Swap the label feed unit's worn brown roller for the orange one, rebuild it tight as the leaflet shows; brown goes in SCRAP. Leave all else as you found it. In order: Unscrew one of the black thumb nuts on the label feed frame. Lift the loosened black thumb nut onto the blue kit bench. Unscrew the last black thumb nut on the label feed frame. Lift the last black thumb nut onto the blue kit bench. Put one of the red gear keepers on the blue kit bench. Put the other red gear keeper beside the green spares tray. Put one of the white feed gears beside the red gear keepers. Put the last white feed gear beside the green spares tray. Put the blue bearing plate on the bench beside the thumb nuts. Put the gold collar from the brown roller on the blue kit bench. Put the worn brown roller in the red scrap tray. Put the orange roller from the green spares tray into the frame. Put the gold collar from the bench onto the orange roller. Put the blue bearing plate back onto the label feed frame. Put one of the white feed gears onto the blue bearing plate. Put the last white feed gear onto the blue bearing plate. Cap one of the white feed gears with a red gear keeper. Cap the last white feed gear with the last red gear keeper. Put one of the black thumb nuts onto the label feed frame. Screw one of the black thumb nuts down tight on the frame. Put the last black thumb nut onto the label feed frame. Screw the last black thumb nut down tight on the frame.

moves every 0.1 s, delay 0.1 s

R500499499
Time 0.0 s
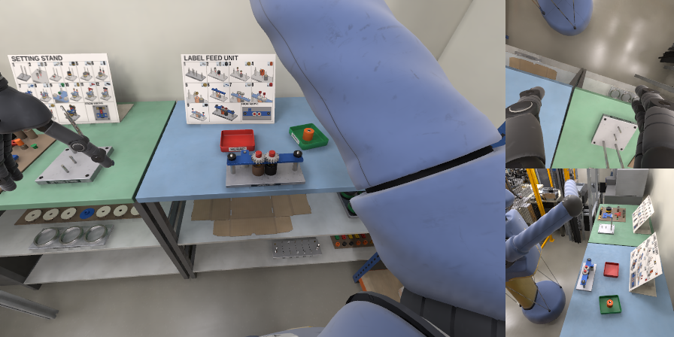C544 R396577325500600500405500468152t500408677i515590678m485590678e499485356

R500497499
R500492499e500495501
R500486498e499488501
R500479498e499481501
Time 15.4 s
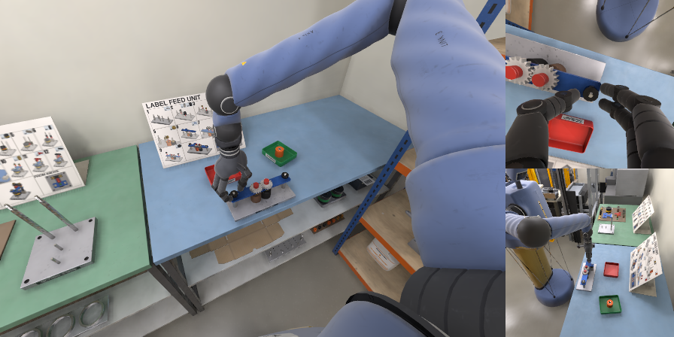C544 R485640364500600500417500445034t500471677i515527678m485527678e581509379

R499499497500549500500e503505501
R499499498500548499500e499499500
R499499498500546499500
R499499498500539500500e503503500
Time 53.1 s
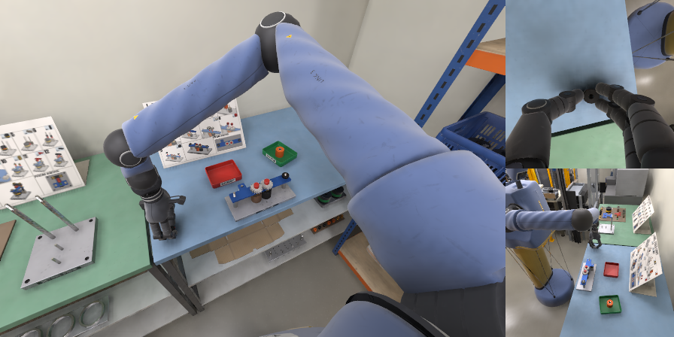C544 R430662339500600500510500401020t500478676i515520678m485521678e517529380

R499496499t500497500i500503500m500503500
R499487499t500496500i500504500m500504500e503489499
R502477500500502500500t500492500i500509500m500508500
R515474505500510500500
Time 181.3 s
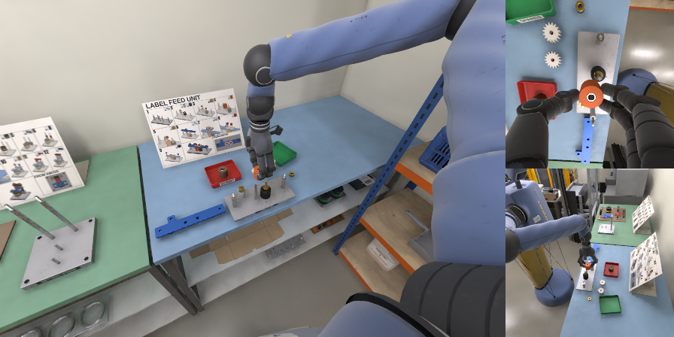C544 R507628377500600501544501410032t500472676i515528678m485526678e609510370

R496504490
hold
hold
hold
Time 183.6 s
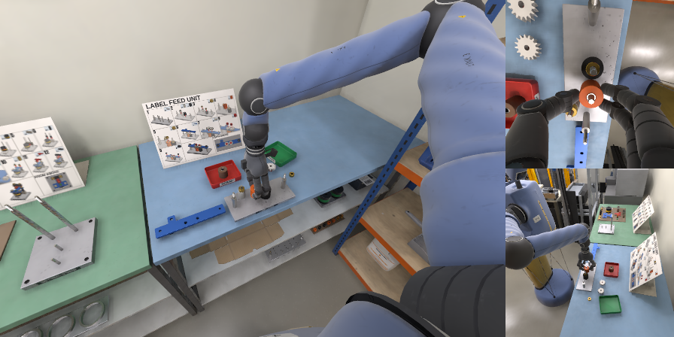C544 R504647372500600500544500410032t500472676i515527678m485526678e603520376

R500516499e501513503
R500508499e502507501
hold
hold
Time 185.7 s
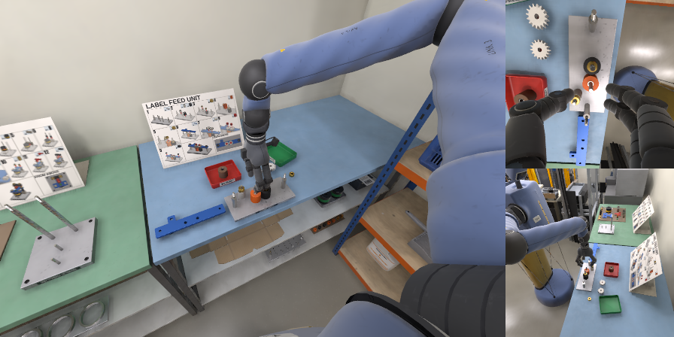C544 R504634372500600500544500410053t500461677i515537678m485537678e605513373

R527486523t500503500i500498500m500498500
R535494530t500502500i500498500m500498500e535506485
R542498537t500501500i500499500m500499500e537507483
R544499540t500505499i500495499m500496499e535508483
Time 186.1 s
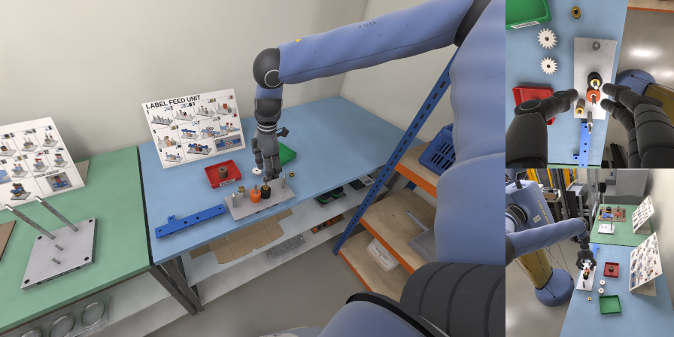C544 R515630382500600500544500410042t500467677i515532678m485532678e617513368

R545500540t500503500i500496500m500497500e532509484
R544505538t500504500i500495500m500495500e528511486
R540518534t500501500i500499500m500499500e521516491
R534531529t500505499i500496499m500497499e513521497
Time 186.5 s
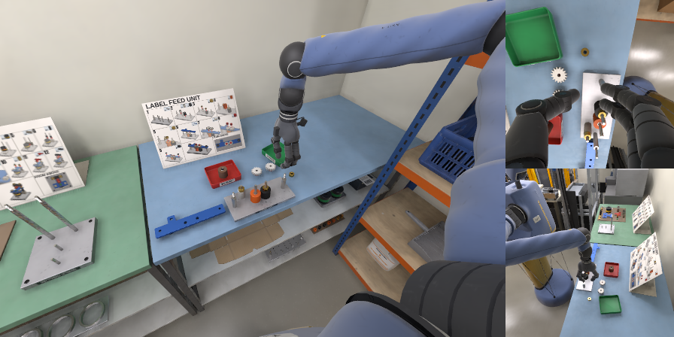C544 R533631399499600499544500410035t500471676i515528678m485528678e630516361

R524538521t500501500i500499500m500499500e508522501
R514538513t500504499i500497499m500497499e502520504
R508531506t500500501i500500501m500501500
R505521503t500503500i500498500m500498500
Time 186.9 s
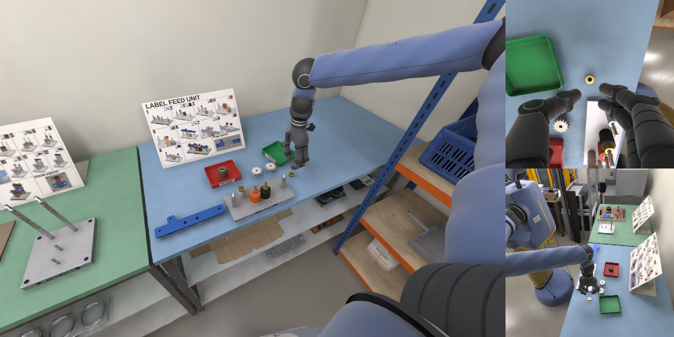C544 R544646409500600499544499410029t500474676i515525678m485526677e633524361

R502509500t500499501i500500501m500500501
R500502499
Rt500498500i500501500
hold
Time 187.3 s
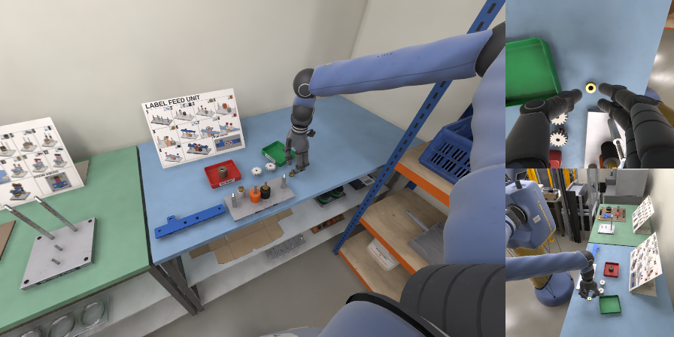C544 R546652410500600500544500410028t500475677i515525678m485525678e634527361

hold
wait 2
R499507499499500500500
R498516499498500499500
R498521499
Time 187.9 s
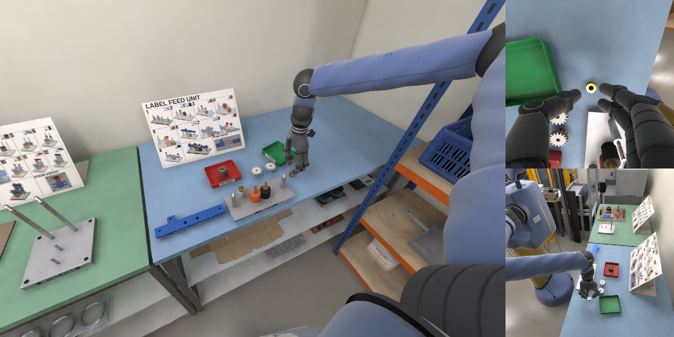C544 R546653410500600500544500410029t500474676i515525678m485525678e633527362

R499518499
R500513498500500500500
R500508498
R499504498
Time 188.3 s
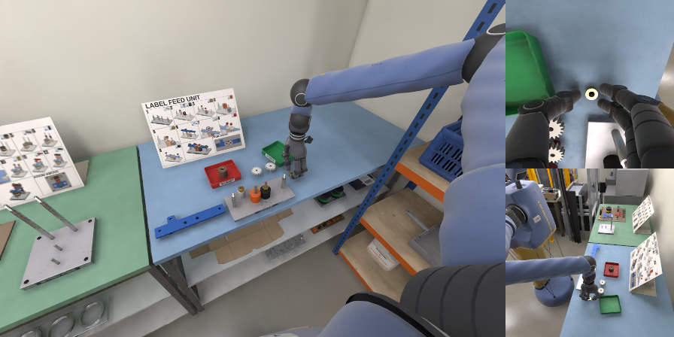C544 R546661410501600498544497410029t500474676i515525678m485525678e631531364

hold
hold
R499500499t500507501i500492500m500492500e498499501
R499498499t500500501i500499500m500499500
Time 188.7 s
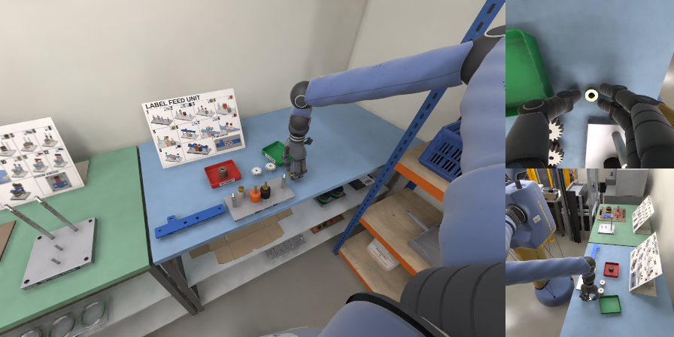C544 R545662410501600498544498410029t500474676i515525678m485525678e631532364

Rt500503499i500496499m500496499
Rt500505498i500495499m500496499
Ri500495499m500495499
hold
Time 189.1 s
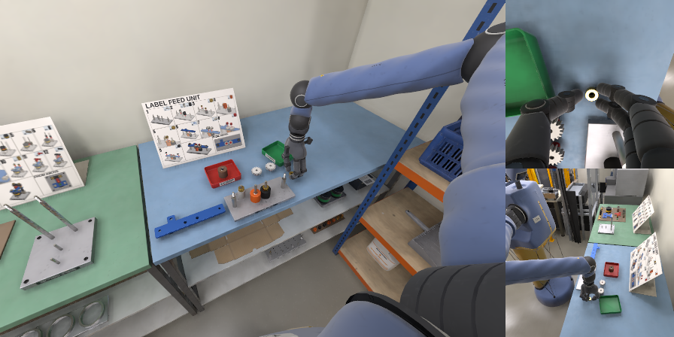C544 R545662410501600498544498410020t500478676i515521678m485521678e631531364

hold
Rt500501500i500499500m500499500
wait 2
R500498499
R500497499t500502500
Ri500498500
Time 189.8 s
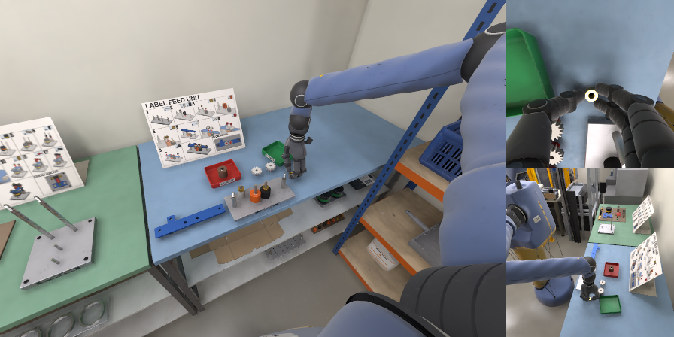C544 R545662410501600498544498410015t500480676i515518678m485518677e631531364

Rm500498500
Rt500502499
Rt500503499i500497499m500497499
hold
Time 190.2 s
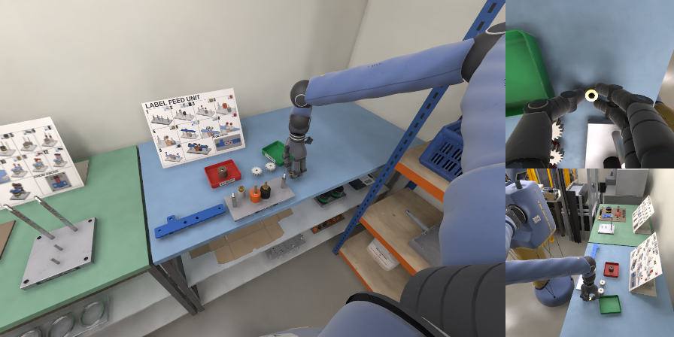C544 R546661410501600498544498410015t500481676i515518678m485518678e631531364

hold
R499487498
R498474497t500503499
R493460494
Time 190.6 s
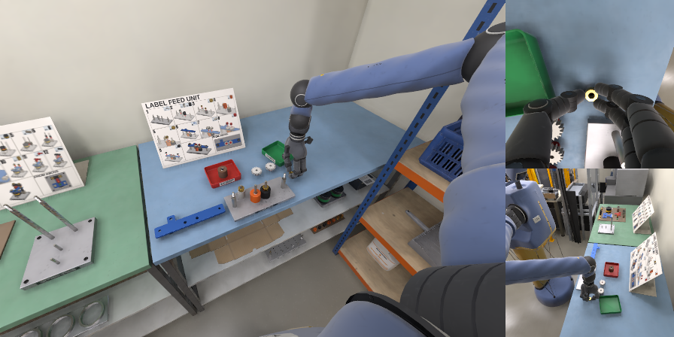C544 R546660410501600498544498410014t500481676i515517678m485517677e631530364

R489453490e501479495
R486447488t500504499e500474494
R483447485500500500500
R474462476
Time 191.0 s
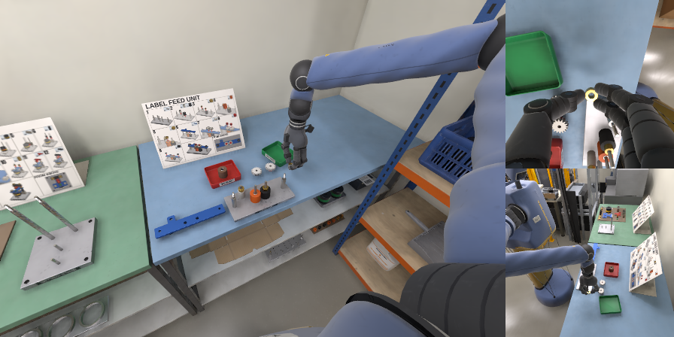C544 R542642407500600499544499410014t500481676i515517678m485518677e632522361

R463481467501500500500
R456494461e477493513
R454498459e473493515
R455498459e470495516
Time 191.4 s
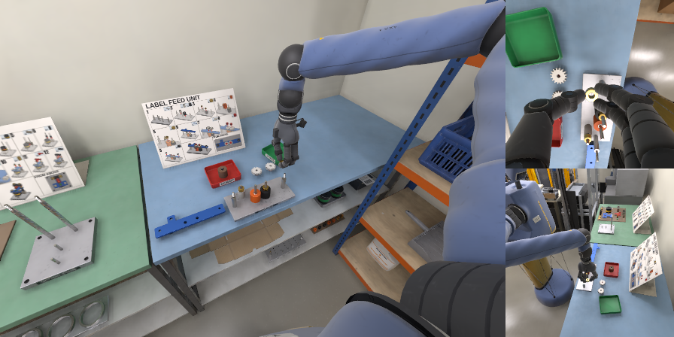C544 R528632395500600500544500410014t500482676i515517678m485518677e626516363

R456498460e468496516
R461499465e471496514
R468500470e476497511
R477503478
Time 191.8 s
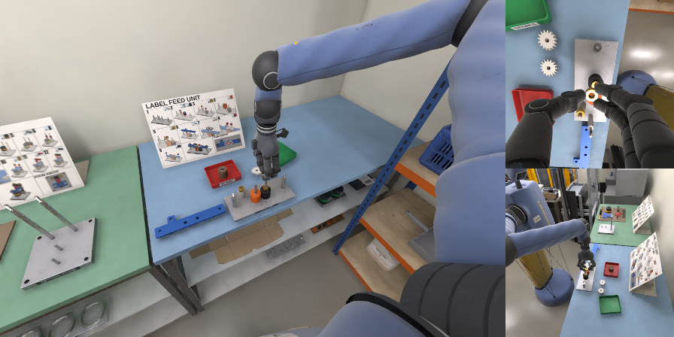C544 R511632379501600501544500410014t500482676i515517678m485518677e612513370

R485505486
R492504492
hold
R499499498500500501500
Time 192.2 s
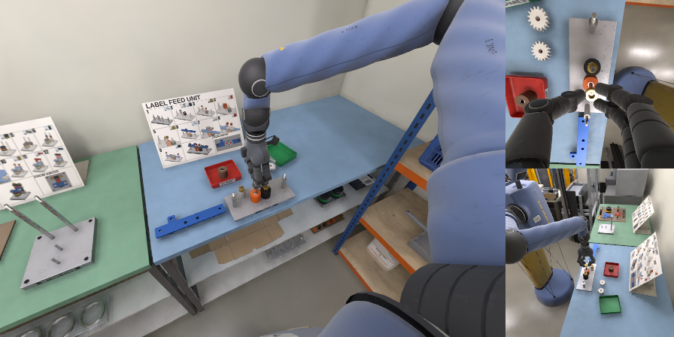C544 R505634373501600500544500410014t500482676i515517678m485518677e605513373

hold
hold
hold
hold
R500503500
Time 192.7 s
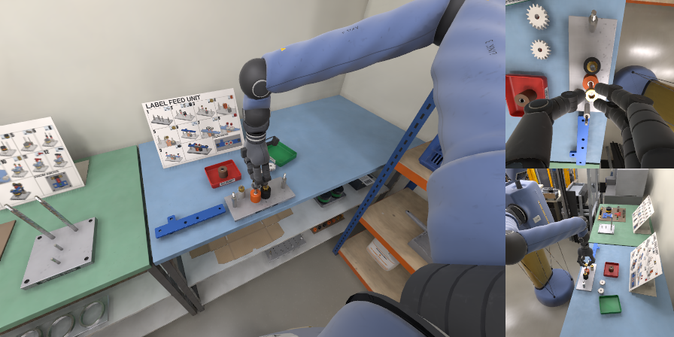C544 R504634372500600500544500410014t500482676i515517678m485518677e606513373

R501507500
R501508500
R500506499
hold
